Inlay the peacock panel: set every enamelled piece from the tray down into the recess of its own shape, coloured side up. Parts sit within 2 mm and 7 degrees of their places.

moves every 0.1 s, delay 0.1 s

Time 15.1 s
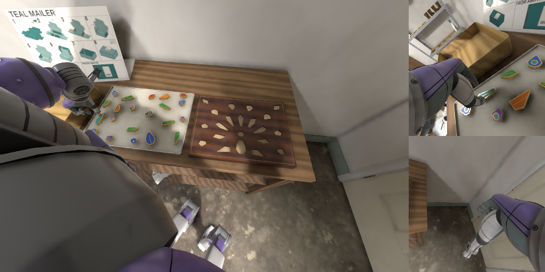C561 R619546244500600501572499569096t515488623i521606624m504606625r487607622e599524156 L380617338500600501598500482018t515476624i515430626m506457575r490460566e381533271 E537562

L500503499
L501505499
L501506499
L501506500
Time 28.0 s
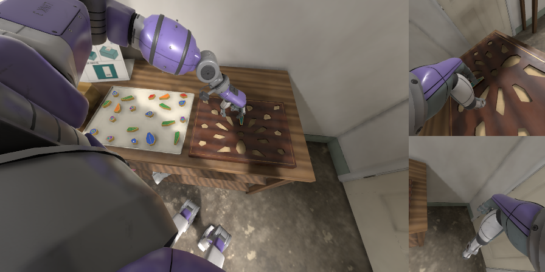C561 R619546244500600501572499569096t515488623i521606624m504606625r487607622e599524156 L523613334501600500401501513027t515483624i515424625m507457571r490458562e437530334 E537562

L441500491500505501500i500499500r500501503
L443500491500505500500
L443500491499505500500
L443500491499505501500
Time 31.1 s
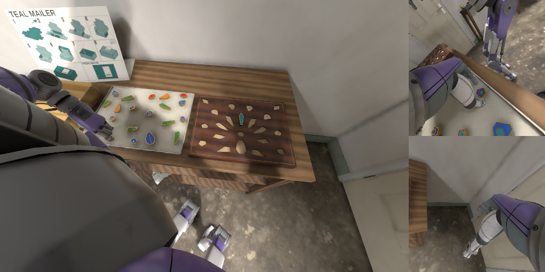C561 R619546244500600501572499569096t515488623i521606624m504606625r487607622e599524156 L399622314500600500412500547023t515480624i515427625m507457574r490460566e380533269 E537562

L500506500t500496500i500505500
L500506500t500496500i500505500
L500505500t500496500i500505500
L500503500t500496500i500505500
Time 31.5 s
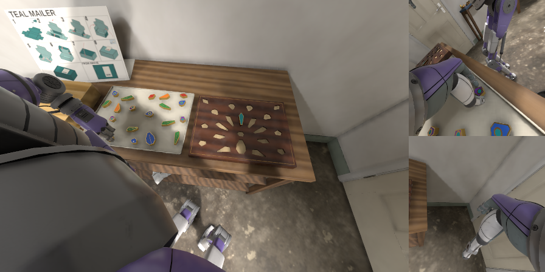C561 R619546244500600501572499569096t515488623i521606624m504606625r487607622e599524156 L399624314500600500412500547016t515476624i515432625m507457574r490460566e380534270 E537562

L500502500t500496500i501505500
Lt500495500i501506500
Lt500497499i500504499
Lt501492498i501508497m500500498r500500498
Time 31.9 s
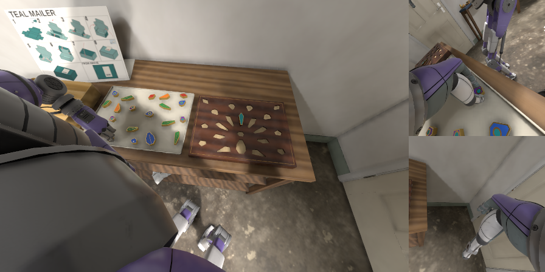C561 R619546244500600501572499569096t515488623i521606624m504606625r487607622e599524156 L399626314500600500412500547010t515472625i515437626m507457574r490460566e380534271 E537562

Lt501490497i502510496m500500497r500500497
Lt501489497m500500497r500500497
Lt500488497i501511497m500500497r500500497
Lt501488497m500500497r500500497
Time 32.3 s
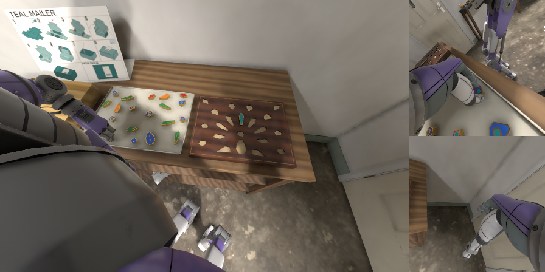C561 R619546244500600501572499569096t515488623i521606624m504606625r487607622e599524156 L399626314500600500412500547009t515471624i516438625m507456571r490460563e381534271 E537562

L500499500i501512497m500500497r500500497
L500493500m500500497r500499497
L501485500t501487497i502513496m500500497r500499497
L507479499500501500500m500500497r500499497
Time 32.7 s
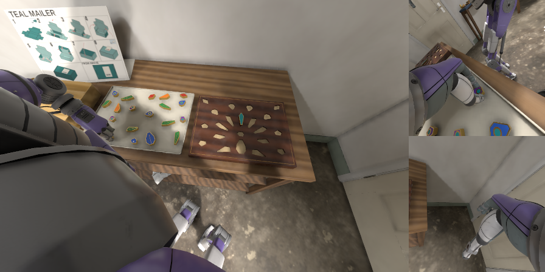C561 R619546244500600500572499569096t515488623i521606624m504606625r487607622e599524156 L399625314500600500412500547009t515471624i515438626m507456568r490460560e380534270 E537562

L516476498500502500500t501485496i502514495m500500497r500499498
L530479498500503500500t502484495i503516494e499493494
L543484497499503500500t502482494i503517494m500499498r500499499e500496500
L554490496499504500500e501498508
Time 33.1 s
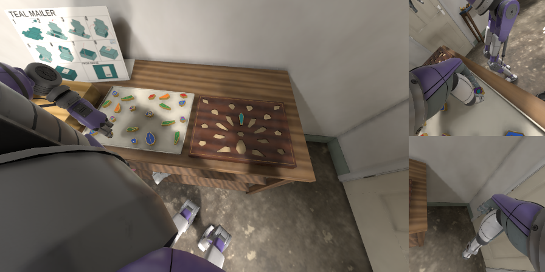C561 R619546244500600500572499569096t515488623i521606624m504606625r487607622e599524156 L406615313500600500413500549008t515471624i515439625m507456564r490458556e380530267 E537562

L559494496500505500500e502499515
L562497496500505499500
L563499495500505499500
L563500495500505499500
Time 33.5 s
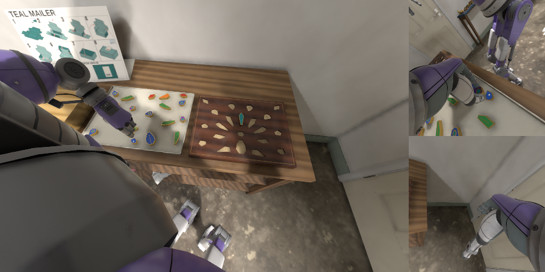C561 R619546244500600500572499569096t515488623i521606624m504606625r487607622e599524156 L427612312499600500416499554008t515470624i516439625m507455563r490457556e381529274 E537562

L561500495500505499500
L563500495500505499500
L563500496500505500500
L564500496500505500500
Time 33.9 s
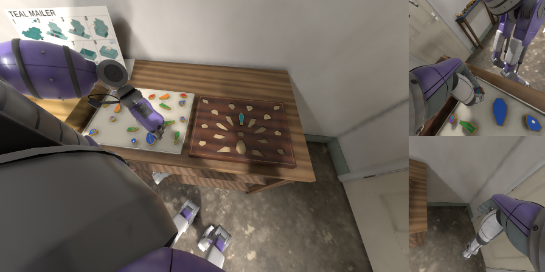C561 R619546244500600500572499569096t515488623i521606624m504606625r487607622e599524156 L457612310500600500421500561008t515470624i516439625m507455563r490457556e387530292 E537562

L562500496500505499500
L557502496500505499500
L548506497500504499500e545502540
L537509498500503499500e538500530
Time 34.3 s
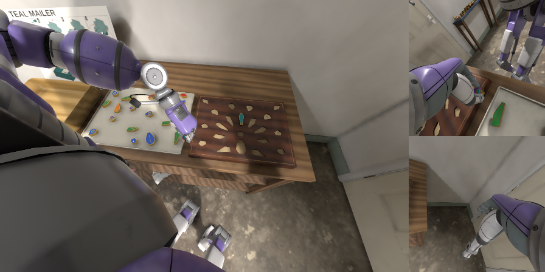C561 R619546244500600500572499569096t515488623i521606624m504606625r487607622e599524156 L483613308499600499426500567008t515470624i516439625m507455563r490457556e404531316 E537562

L527510499501502499500e531501521
L515508499
L506505500
L502503500
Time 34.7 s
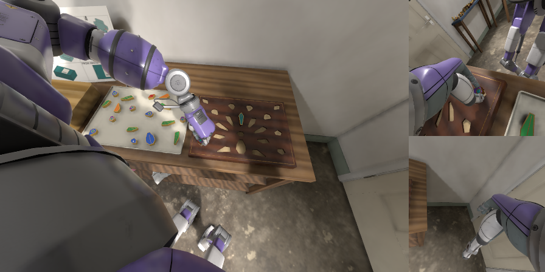C561 R619546244500600500572500569096t515488623i521606624m504606625r487607622e599524156 L496616308500600500428500570008t515470624i516439625m507455563r490457556e417531325 E537562

L500502500
hold
hold
L500500500
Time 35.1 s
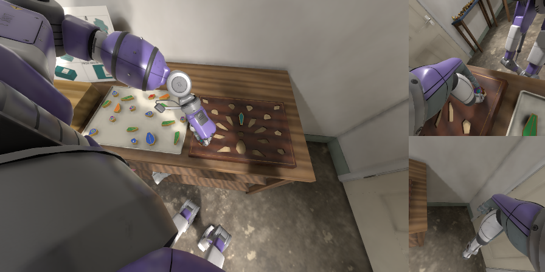C561 R619545244500600501572499569096t515488623i521606624m504606625r487607622e599524156 L496617308500600500428500569008t515470624i516439625m507455563r490457556e418532326 E537562

L500501500500501500500
L500502501500502500500t503482495
L500503501
L500504500
L500503500
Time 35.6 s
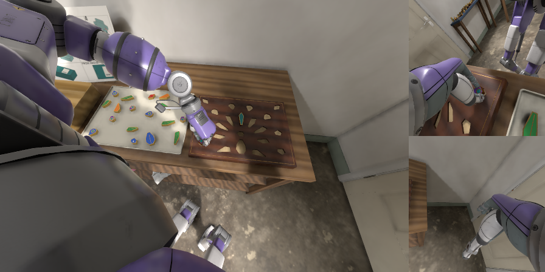C561 R619545244500600501572499569096t515488623i521606624m504606625r487607622e599524156 L496618308500600500429500571008t516470624i516439625m507455563r490457556e418532326 E537562

L500503500
hold
hold
hold
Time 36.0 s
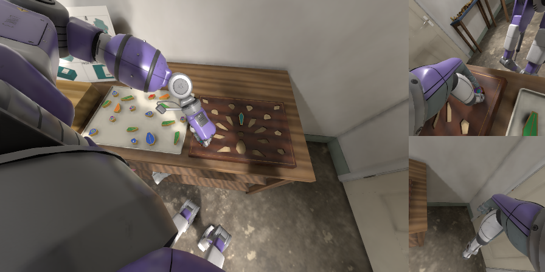C561 R619545244500600501572499569096t515488623i521606624m504606625r487607622e599524156 L496619308500600500429500571008t516470624i516439625m507455563r490457556e419533326 E537562

L500500500t501489497i501510497
L500501500t500498500i500502500
L500500500t500501500i500499500
L500498500t500501500i500499500
L500493500t500501500i500498500
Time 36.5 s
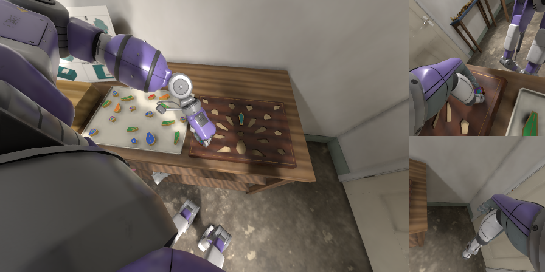C561 R619545244500600501572499569096t515488623i521606624m504606625r487607622e599524156 L496620308500600500429500571011t516472625i515437626m507455563r490457556e419533326 E537562

L499488500t500502500i500498500
L491488501t500507500i500492500m500501503r500501503
L482490502t500512500i500488500m500500504r500502506
L469492504500501500500t500511500i500487500m499500506r500503507
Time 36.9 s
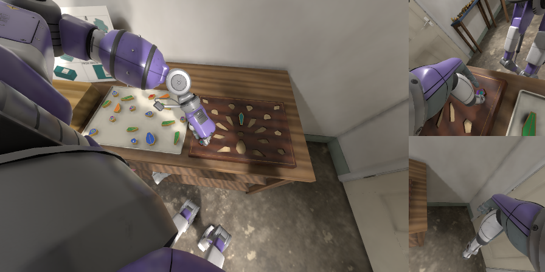C561 R619546244500600501572499569096t515488623i521606624m504606625r487607622e599524156 L496616308500600500429500571013t516474625i515435626m507455563r490457556e416532325 E537562

L458494506499502500500m499500506r500501506
L448497507m500500506r500500504
L443499508500501501500m500501505
L442500508500502501500
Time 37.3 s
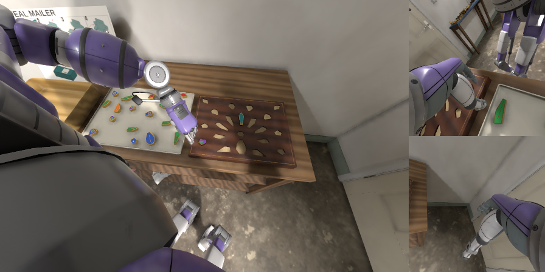C561 R619546244500600501572499569096t515488623i521606624m504606625r487607622e599524156 L478613310501600500430501572032t516485625i515421626m506456571r490460564e401531313 E537562

L442500508r500500501e472499459
L441500508500502501500e475500460
L442500508500502501500e480501464
L441501508500502501500e486500469
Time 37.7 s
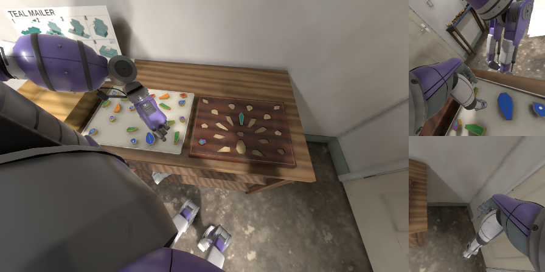C561 R619545244500600501572500569096t515488623i521606624m504606625r487607622e599524156 L453612313501600500432500573032t516486625i515421626m506457574r490460566e388530294 E537562

L440501509500502501500e489499473
L440501509500502501500e492500478
L441500509500502501500
L441500508
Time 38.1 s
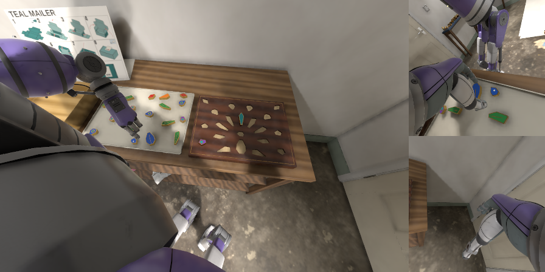C561 R619546244500600501572499569096t515488623i521606624m504606625r487607622e599524156 L428613316501600500434501575032t516486625i515421626m506457574r490460566e383530282 E537562

L441501508500502501500
L441501510
L442501509500502501500e501503504
L447506508e503504509
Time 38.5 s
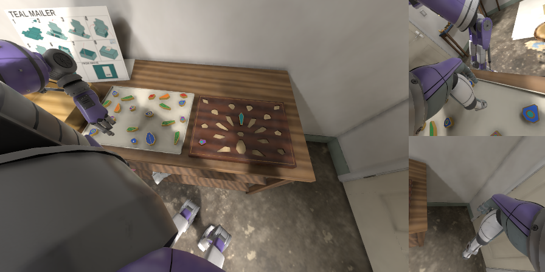C561 R619546244500600501572499569096t515488623i521606624m504606625r487607622e599524156 L402613319501600500436501577032t516486625i515421626m506457574r490460566e382529279 E537562

L454512507e504507514
L467516506500501502500
L477517505
L487513503t499499500
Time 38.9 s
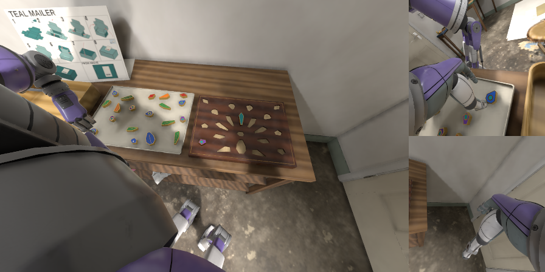C561 R619545244500600501572499569096t515488623i521606624m504606625r487607622e599524156 L383617321501600499437501577032t516486625i515421626m506457574r490460566e383532283 E537562

L494507502501501501500
hold
L500501501
hold
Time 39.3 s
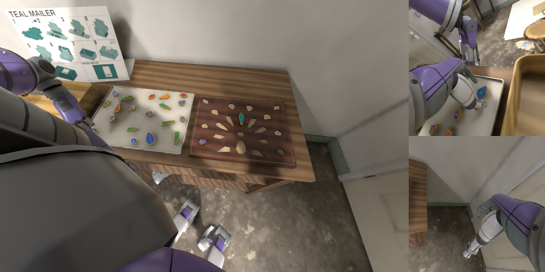C561 R619546244500600501572499569096t515488623i521606624m504606625r487607622e599524156 L379621322500600500438500578031t515485625i515421626m506457574r490460566e385533286 E537562

hold
Lt500497500i499503500
L500502499t500494500i499505500
L500505499i500506500
L500506500t500495500i500507500
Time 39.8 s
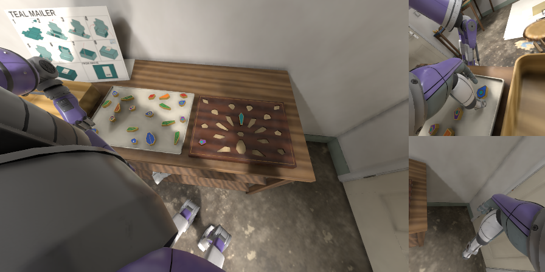C561 R619546244500600501572499569096t515488623i521606624m504606625r487607622e599524156 L379621322500600500438500578027t515482625i515423626m506457574r490460566e385533287 E537562

L500506500t500495500i500507500
L500506500t500495500i500507500
L500506500t500495499i500507499
L500505500t500494499i500507499
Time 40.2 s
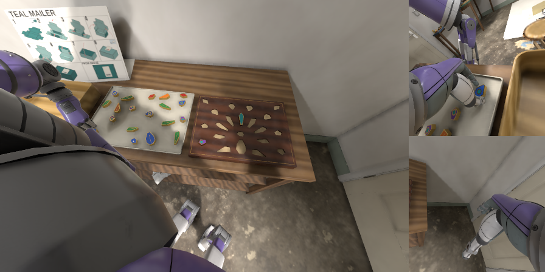C561 R619546244500600501572499569096t515488623i521606624m504606625r487607622e599524156 L380624322500600500438500578017t515476625i515431626m506457574r490460566e385534288 E537562

L500504500t500495500i500502500
Lt500498499i500503499
Lt501491498i502510497m500500498r500500498
Lt501485496i502517495m500500497r500500497
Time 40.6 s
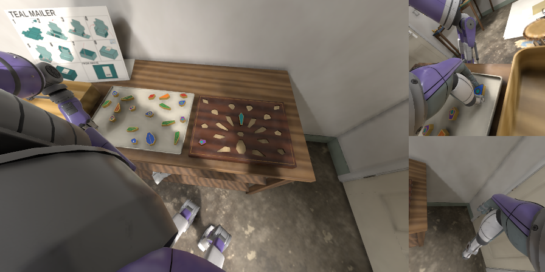C561 R619546244500600501572499569096t515488623i521606624m504606625r487607622e599524156 L380625322500600500438500578013t515473625i515434626m506457574r490460566e386534289 E537562

Lt502483495i503518494m500500497r500500497
Lt502482495m500500497r500500497
Lm500500497r500500497
Lt501482495m500500497r500500497
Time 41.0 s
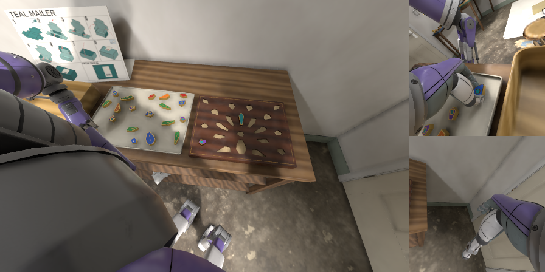C561 R619546244500600501572499569096t515488623i521606624m504606625r487607622e599524156 L380625322500600500438500578011t515473624i515436625m506457571r490460562e386534289 E537562

Lm500500497r500499497
hold
L500493500t502482495m500500497r500499497
L501485500
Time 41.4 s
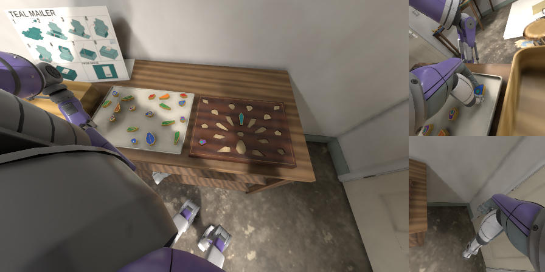C561 R619546244500600501572499569096t515488623i521606624m504606625r487607622e599524156 L380625322500600500438500578011t515473624i516436625m506457567r490459559e386534289 E537562

L507479501m500500497r500499498
L516476503
L530478505500499500500
L542484507m500498499r500499500
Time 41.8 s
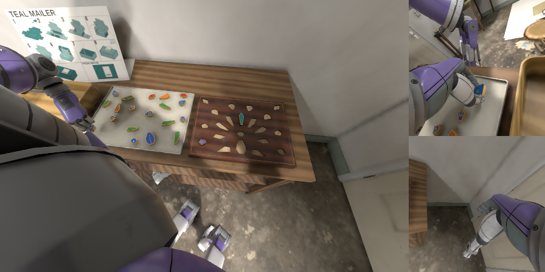C561 R619546244500600500572499569096t515488623i521606624m504606625r487607622e599524156 L383617322500600500438500578011t515473624i516436625m506456564r490458556e384531284 E537562

L551490509499499499500
L557494510499499499500
L560497510500498499500
L562499511e507503518
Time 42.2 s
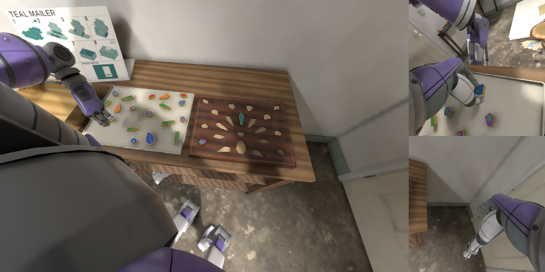C561 R619546244500600500572499569096t515488623i521606624m504606625r487607622e599524156 L403613326499600500437500577012t515473624i516436625m506455563r490457556e384530285 E537562

L560500510e510504523
L559500510500499500500e514502527
L561500511500498500500e517500531
L560500511500498499500
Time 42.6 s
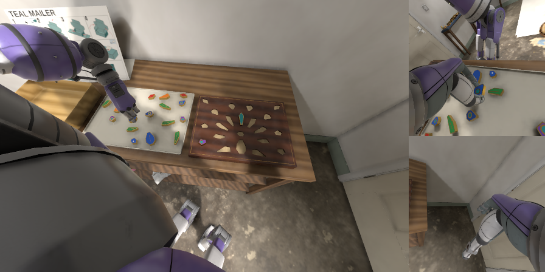C561 R619546244500600500572499569096t515488623i521606624m504606625r487607622e599524156 L426612330499600500436500576012t515473624i516436625m506455563r490457556e388530295 E537562

L561500510
L559499510500499499500
L560500511
L560500511500498499500
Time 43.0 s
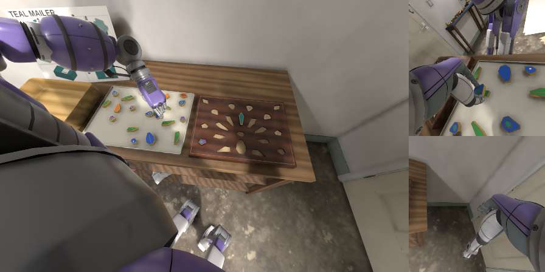C561 R619546244500600500572499569096t515488623i521606624m504606625r487607622e599524156 L455612336499600500434500575012t515473624i516436625m506455563r490457556e398530310 E537562

L559500510e538498532
L560499510e543497531
L560499511501498500500
L559500510
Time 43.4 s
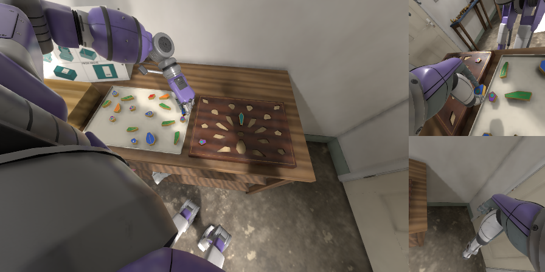C561 R619545244500600500572499569096t515488623i521606624m504606625r487607622e599524156 L477612340500600499433500574012t515473624i516436625m506455563r490457556e415529324 E537562

L560500511
L559500511500499499500e551503517
L561500511e555503514
L560499511501498499500
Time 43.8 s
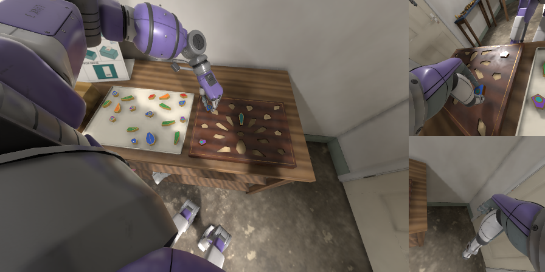C561 R619546244500600500572499569096t515488623i521606624m504606625r487607622e599524156 L506613345499600499431500572012t515473624i516436625m506455563r490457556e436531334 E537562

L561500510
L559500510
L555502509501499500500
L547505509
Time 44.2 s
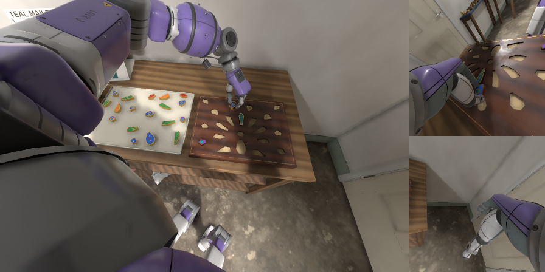C561 R619546244500600500572499569096t515488623i521606624m504606625r487607622e599524156 L532612350500600499430501571012t515473624i516436625m506455563r490457556e460535337 E537562

L536509507
L524511505500499500500
L514508503t503482495i502517495
L506505501
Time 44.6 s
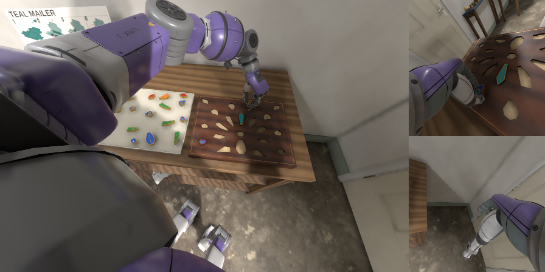C561 R619546244500600500572499569096t515488623i521606624m504606625r487607622e599524156 L548616353499600499429500570012t515473624i516436625m506455563r490457556e479541332 E537562

L501502501501500499500
L500502501
hold
L500501500
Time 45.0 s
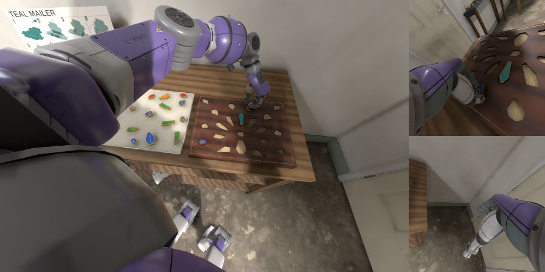C561 R619546244500600501572499569096t515488623i521606624m504606625r487607622e599524156 L550617353500600500429500570012t516472624i515436625m506455563r490457556e482543331 E537562

hold
hold
hold
L499500500500501500500
L499501501500503500500
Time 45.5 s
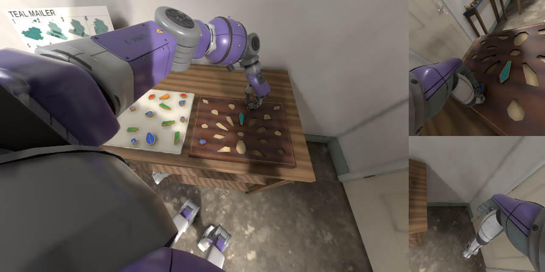C561 R619546244500600501572499569096t515488623i521606624m504606625r487607622e599524156 L550618353500600500429500570012t516472624i515436625m506455563r490457556e482543331 E537562

L500503501500503500500
L501504500
L500503500
L500502500
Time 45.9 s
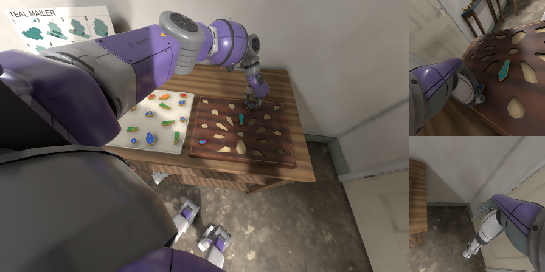C561 R619546244500600500572499569096t515488623i521606624m504606625r487607622e599524156 L550619354500600500431500572012t516472624i515436625m506455563r490457556e484544330 E537562

L500502500t501482494
hold
hold
Lt500483495i503518494
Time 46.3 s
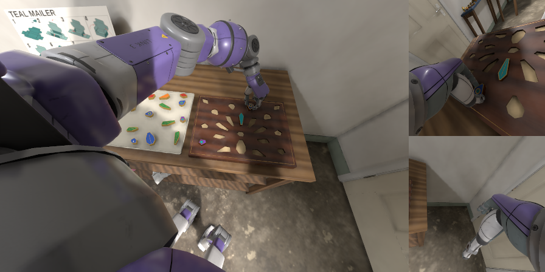C561 R619546244500600501572499569096t515488623i521606624m504606625r487607622e599524156 L550620354500600500431500572012t516472624i515436626m506455563r490457556e484545330 E537562

Lt500486496i503515495
L500500500t500494499i501507499
Lt501500500i500499500
Lt500501500
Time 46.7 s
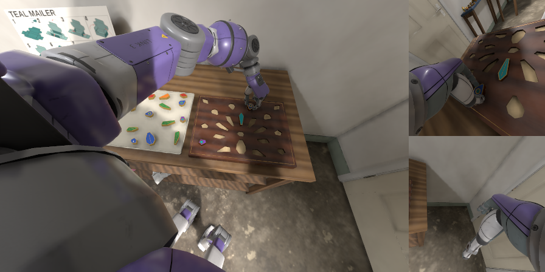C561 R619546244500600501572499569096t515488623i521606624m504606625r487607622e599524156 L550620354500600500431500572013t516473624i515435626m506455563r490457556e484545330 E537562

L500499500t501501500i500498500
L500494500t500502500i500498500
L499488500t500504500i500495500
L493487500t500510500i500490500m500501505r500502504
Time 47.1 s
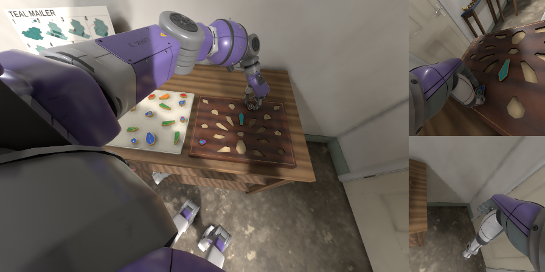C561 R619546244500600501572499569096t515488623i521606624m504606625r487607622e599524156 L550618354500600500431500572016t516475624i515432626m506455563r490457556e484544330 E537562

L485490499500501500500t499510500i500489500m500501506r500503506
L471492499m500500506r500503507
L460494498500502500500i500497499m500500506r500501505
L450496497m500501505r500500504e449487510
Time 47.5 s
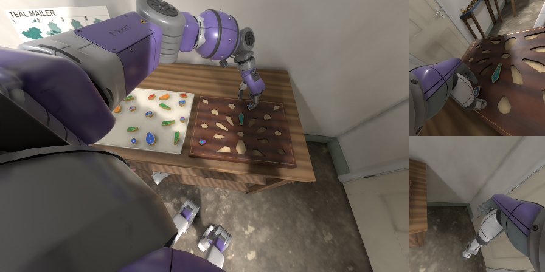C561 R619546244500600501572499569096t515488623i521606624m504606625r487607622e599524156 L541614353500600500432500573032t515485624i515421626m506455569r490460563e474540334 E537562

L444498497499502500500m500501504e448488506
L443498497499503500500e449491501
L441500497e448493497
L442500497500502501500e451494493
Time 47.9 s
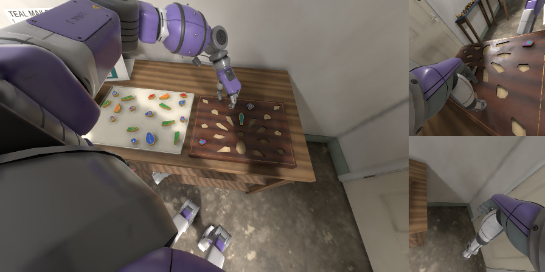C561 R619545244500600501572499569096t515488623i521606624m504606625r487607622e599524156 L518613352501600500434500575032t515486624i515421625m506456574r490460566e451535336 E537562

L440500497500502501500e452495490
L442499497499503500500e457495488
L442501497
L443501497500502501500
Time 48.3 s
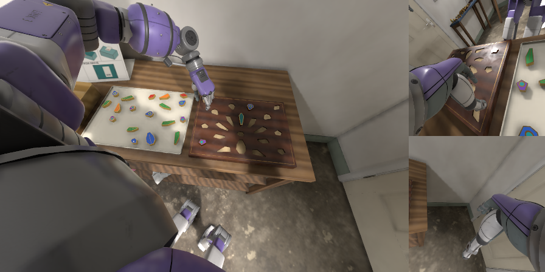C561 R619546244500600501572499569096t515488623i521606624m504606625r487607622e599524156 L493613350500600500437500577032t515486624i515421625m506456574r490460566e431533332 E537562

L442500496500502501500
L443500497499503500500
L442500497
L443500497500502501500
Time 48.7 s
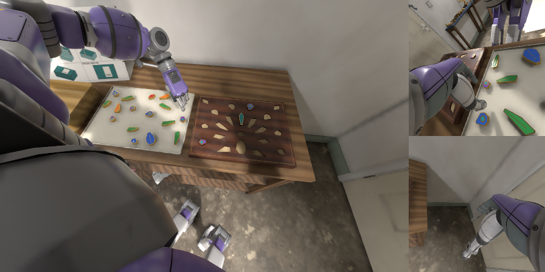C561 R619546244500600501572499569096t515488623i521606624m504606625r487607622e599524156 L468613348501600500439501579032t515486624i515421625m506456574r490460566e414532324 E537562

L444500497500502501500
L448505497500502501500
L454511498500502500500
L466515499
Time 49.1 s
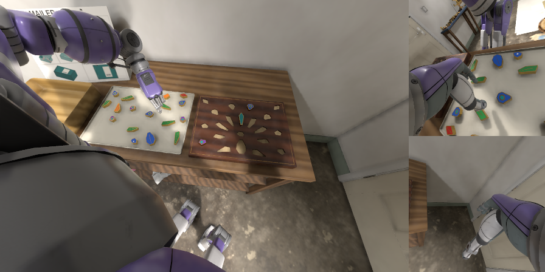C561 R619546244500600501572499569096t515488623i521606624m504606625r487607622e599524156 L444614346500600500441500581032t515486624i515421625m506456574r490460566e403531314 E537562

L476517499500501501500
L486514499
L494508500
L498504500
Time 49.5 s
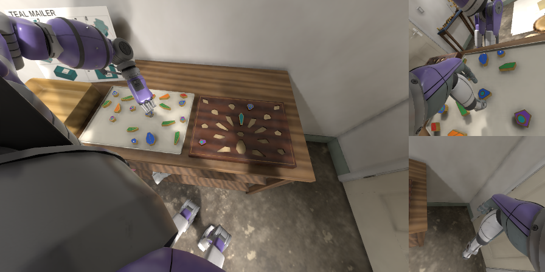C561 R619546244500600501572499569096t515488623i521606624m504606625r487607622e599524156 L435620346500600500442500582032t515486624i515421625m506456574r490460566e401532313 E537562

hold
hold
Lt500498500i500501500
L501502500t500495500i500505500
L501504499t500495500
